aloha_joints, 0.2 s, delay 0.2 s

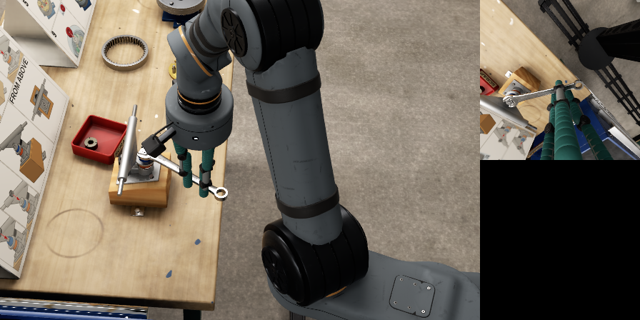R joints 18 40 23 123 -11 40 24, 366 -311 120, 0 0 -100, -100 5 0, 22. Torso joints 818. Camera 317 417 1076, -1 -63 -77, -100 -4 5
[0.323, 0.701, 0.394, 2.139, -0.188, 0.706, 0.415, 0.17, 0.818]

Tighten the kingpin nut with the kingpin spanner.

[0.305, 0.705, 0.393, 2.135, -0.176, 0.717, 0.471, 0.01, 0.818]
